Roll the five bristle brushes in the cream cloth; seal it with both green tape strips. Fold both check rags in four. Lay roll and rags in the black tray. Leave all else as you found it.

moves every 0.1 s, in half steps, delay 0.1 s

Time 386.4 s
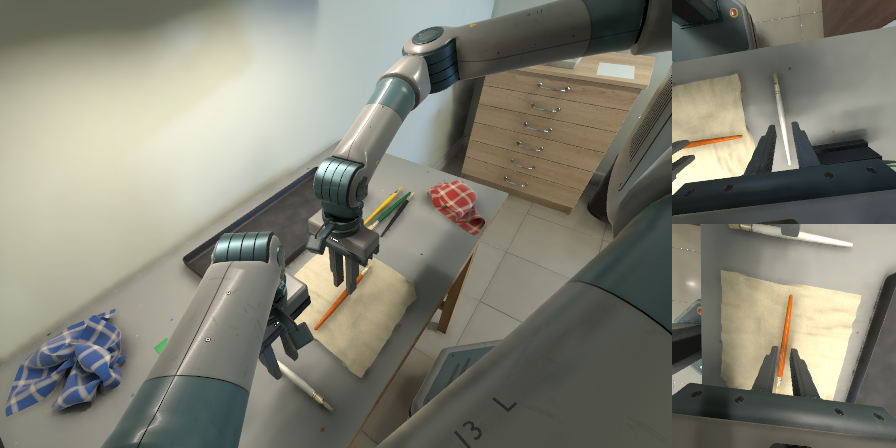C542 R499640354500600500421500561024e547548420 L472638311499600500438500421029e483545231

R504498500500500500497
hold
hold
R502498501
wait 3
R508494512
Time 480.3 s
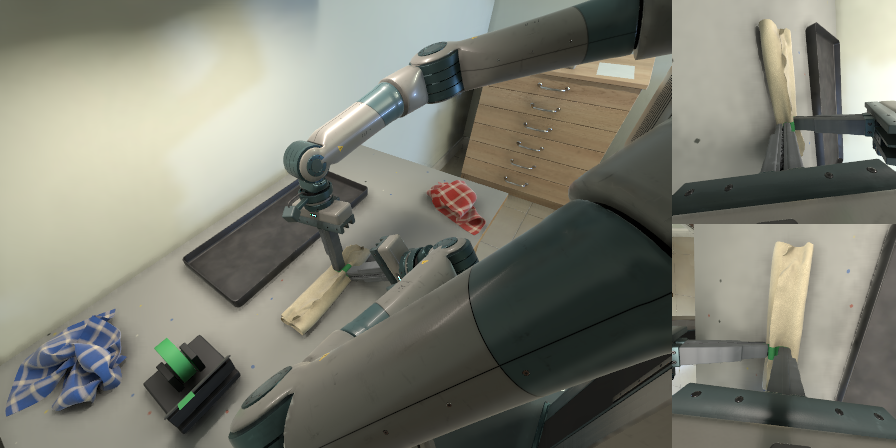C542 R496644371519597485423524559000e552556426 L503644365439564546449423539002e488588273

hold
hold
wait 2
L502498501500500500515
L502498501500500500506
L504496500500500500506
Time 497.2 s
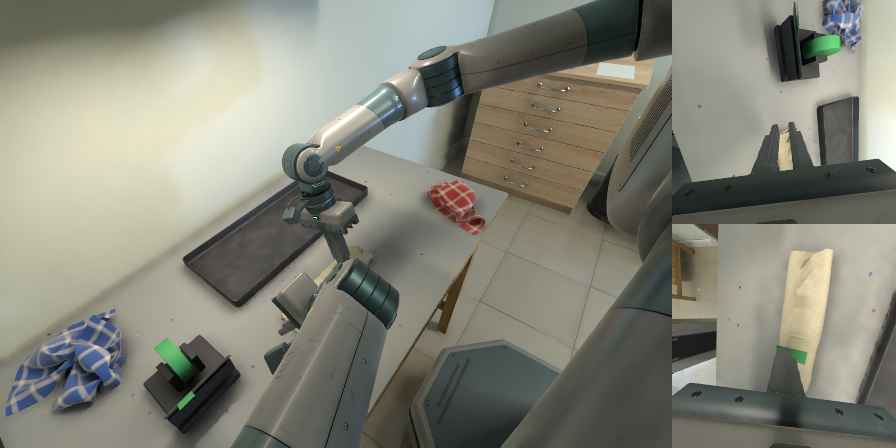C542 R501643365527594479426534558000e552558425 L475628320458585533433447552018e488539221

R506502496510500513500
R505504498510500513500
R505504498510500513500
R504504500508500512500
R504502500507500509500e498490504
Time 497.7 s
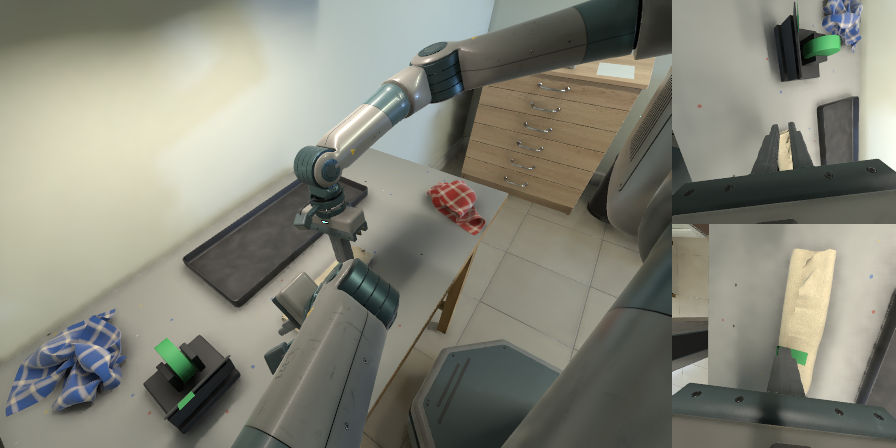C542 R502644365518597486423523559000e553556428 L475628320458585533433447552018e488539221

hold
R502502501503500503500
hold
hold
hold
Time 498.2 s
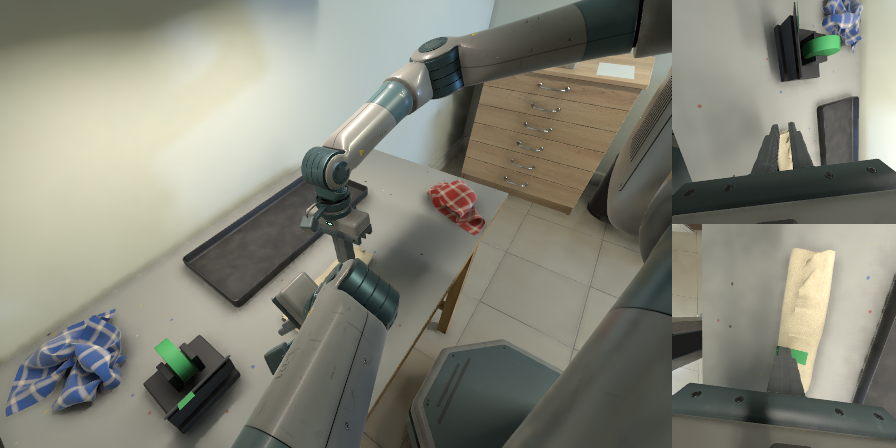C542 R502644365513599489422517560000e552555429 L475628320458585533433447552018e488539221

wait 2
R502502501
R500502504
R498502506501500498500
R495502507
R495502507
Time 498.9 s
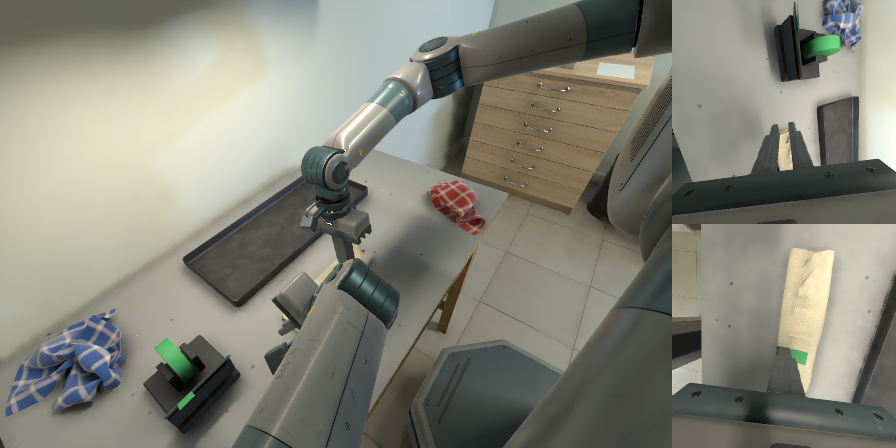C542 R501644365513599489422517560000e552555429 L475628320458585533433447552018e488539221

R494502508
R494502508
R494502508
R494502508
R495502507
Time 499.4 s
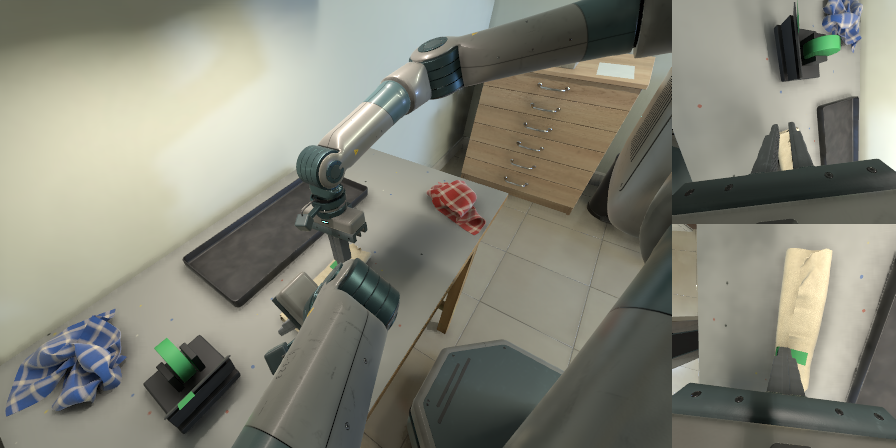C542 R500644366514598489422518560000e552554428 L475628320458585533433447552018e488539221

R495502507
R498502506
hold
R501500503
R501500503
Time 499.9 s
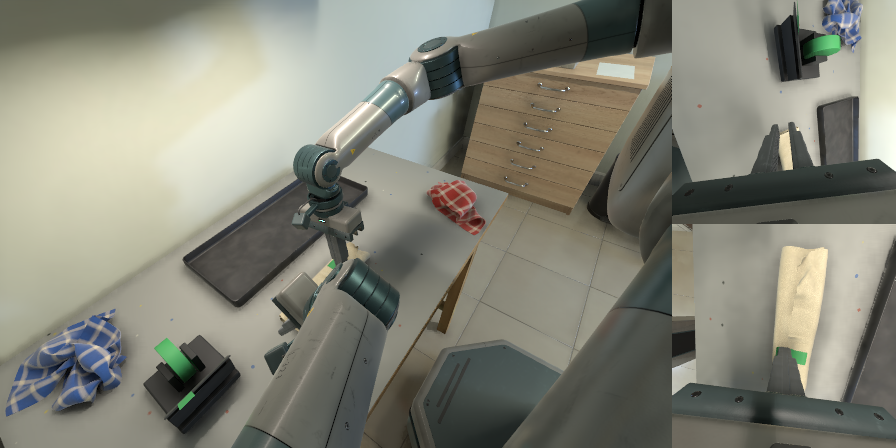C542 R498644367514598489422518560000e552554427 L475628320458585533433447552018e488539221

hold
hold
hold
hold
hold
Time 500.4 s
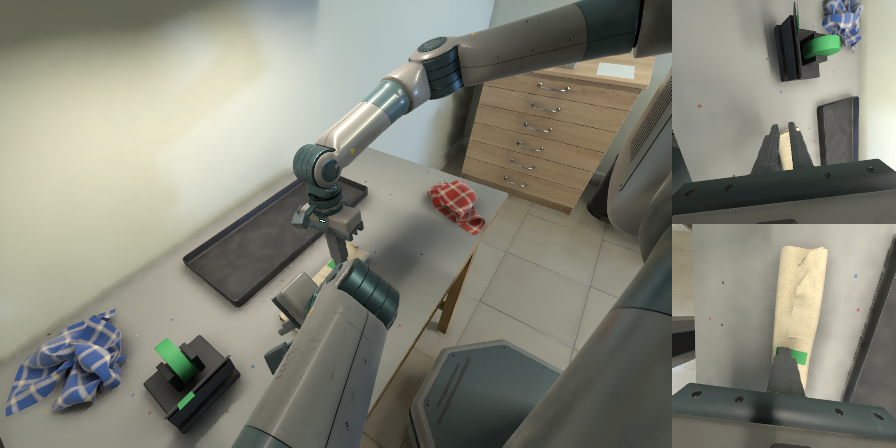C542 R498644367514598489422518560000e552554427 L475628320458585533433447552018e488539221

hold
hold
hold
hold
hold
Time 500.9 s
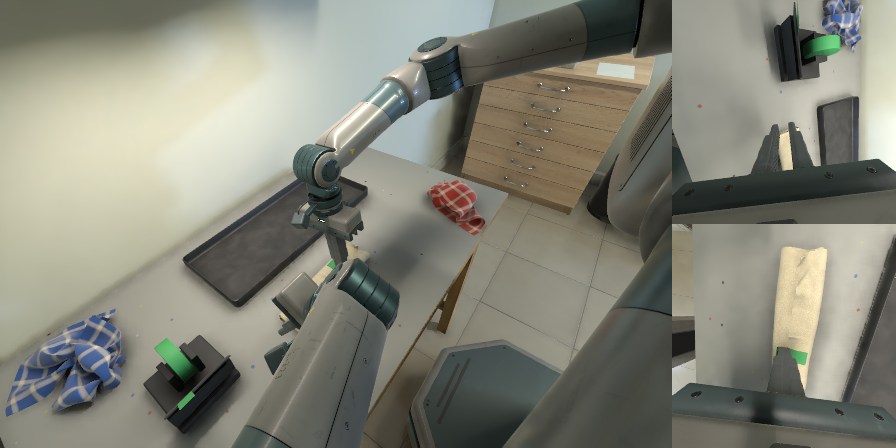C542 R498644367514598489422518560000e552554427 L475628320458585533433447552018e488539221

hold
hold
hold
hold
hold
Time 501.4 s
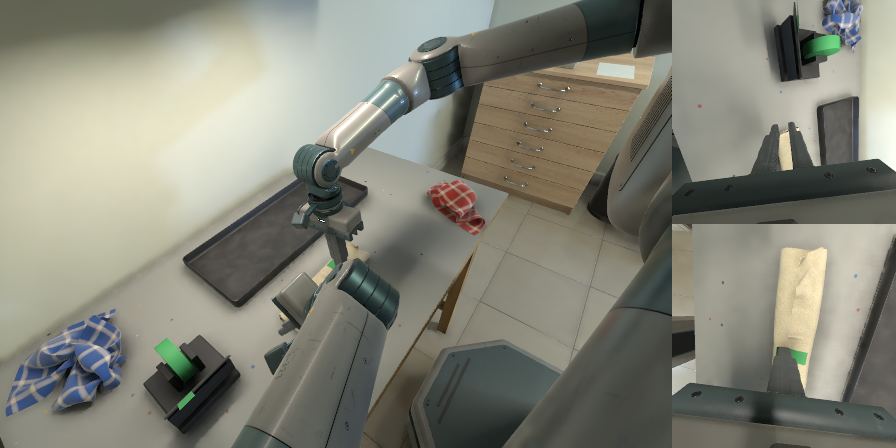C542 R498644367514598489422518560000e552554427 L475628320458585533433447552018e488539221

hold
R504496502
R504492500498500499500
R504488500497500497500
R508486497
R509484495497500497500
R512486492
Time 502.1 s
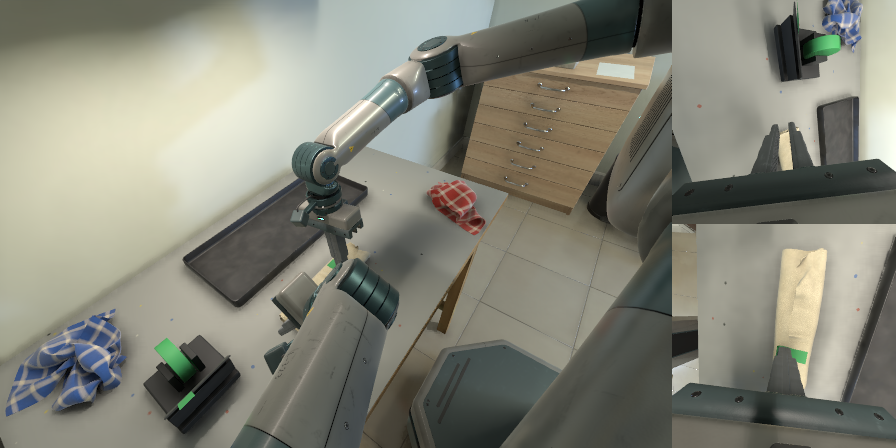C542 R498643367515598488422519560000e552554428 L475628320458585533433447552018e488539221

R511490494
R511494494
hold
R505498498
hold
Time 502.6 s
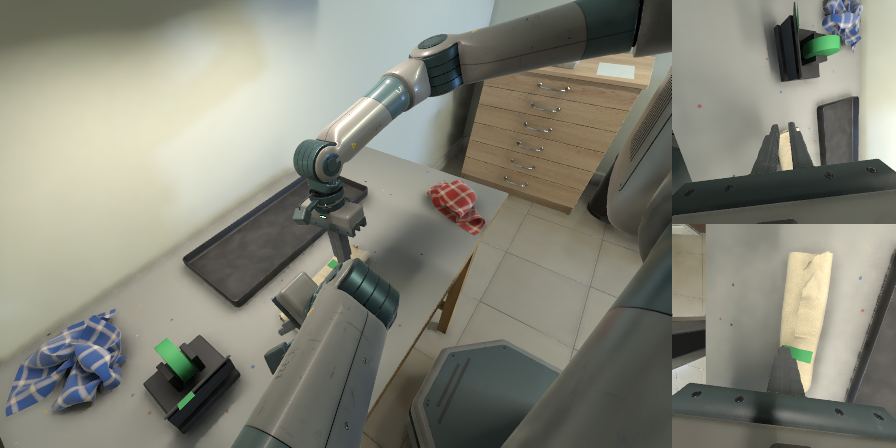C542 R500641366516598488422520560000e552553428 L475628320458585533433447552018e488539221

hold
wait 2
R502498501
R499498502
R496498505
R495498507501500503500
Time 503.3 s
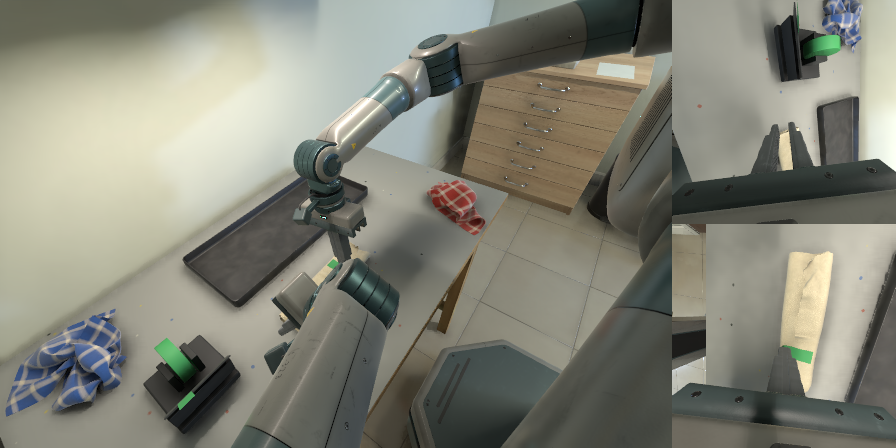C542 R500641366516598488422520560000e552553428 L475628320458585533433447552018e488539221

R492500508503500503500
R492500508
R492504508503500503500
R498506506
R501508503
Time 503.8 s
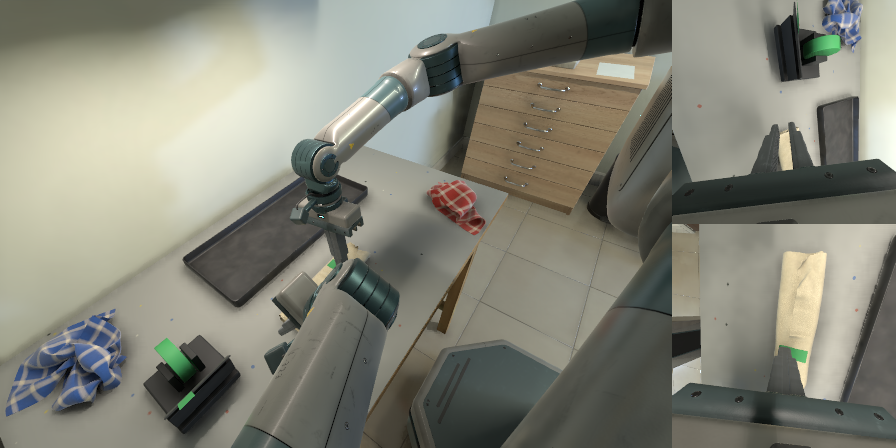C542 R498642367515598489422518560000e551553428 L475628320458585533433447552018e488539221

R505508498
R509506495
R512504492
R514502493
R514500493
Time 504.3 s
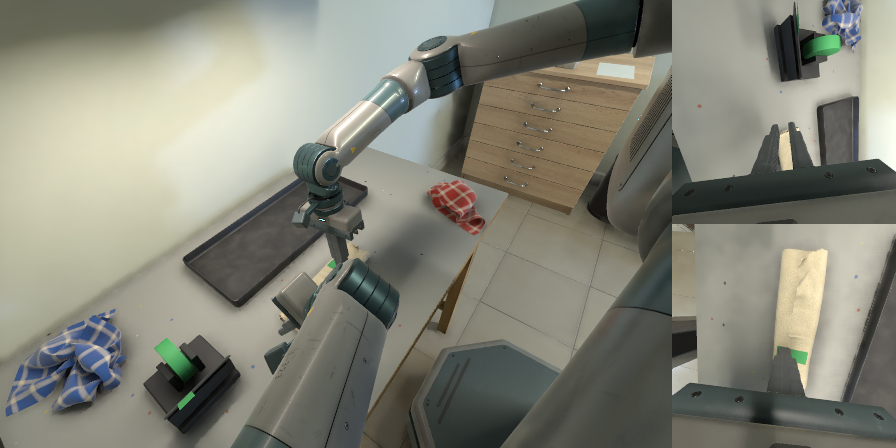C542 R499643367514598489422518560000e552554428 L475628320458585533433447552018e488539221

R512500492
R512500492
R511500494
hold
R505498498
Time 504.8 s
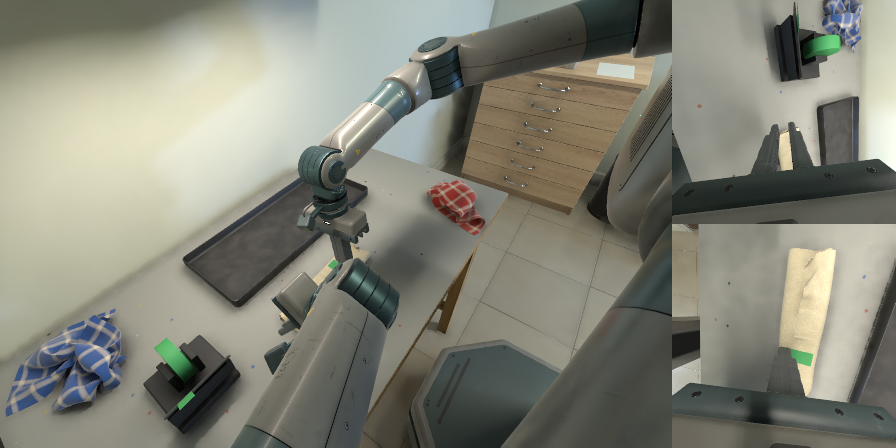C542 R501644365514598489422518560000e552555428 L475628320458585533433447552018e488539221

hold
hold
hold
hold
R504498500501500503500
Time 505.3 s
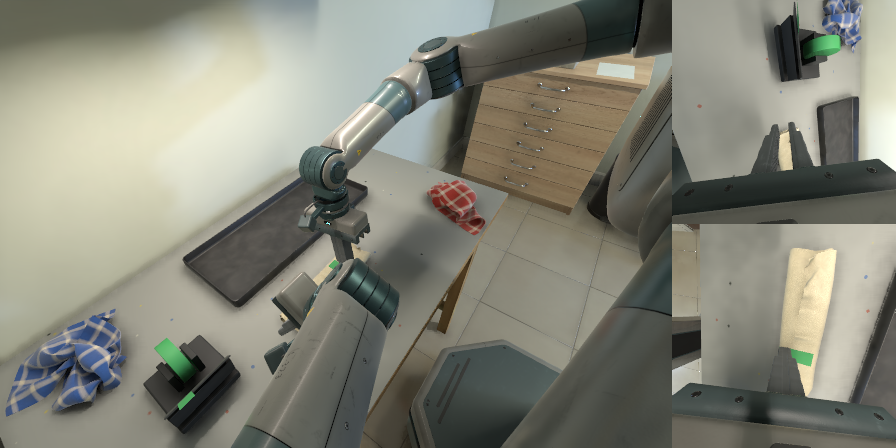C542 R501644365514598489422518560000e552555428 L475628320458585533433447552018e488539221

R504498500504500506500
R502498501508500512500
R502500501513500516500
R502500501515500520500
R503498499517500521500
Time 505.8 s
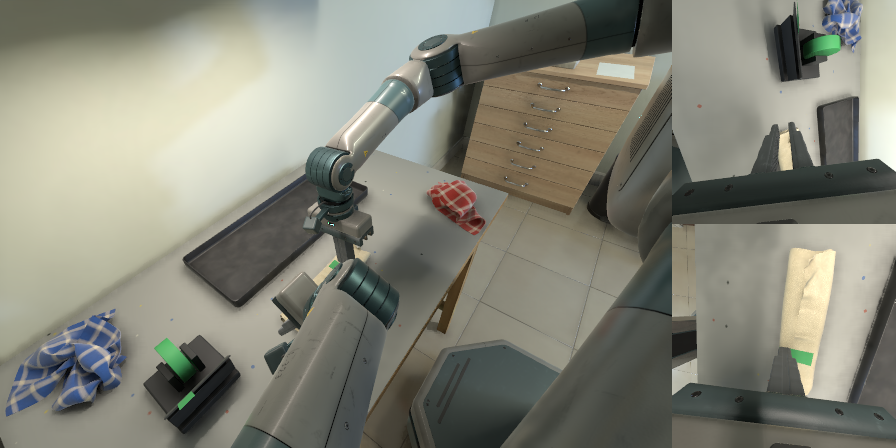C542 R501644365508599493421511561000e552553429 L475628320458585533433447552018e488539221

R503498499518500523500
R503500499518500523500
R502502501517500522500
R502502501515500520500
R502502501513500516500
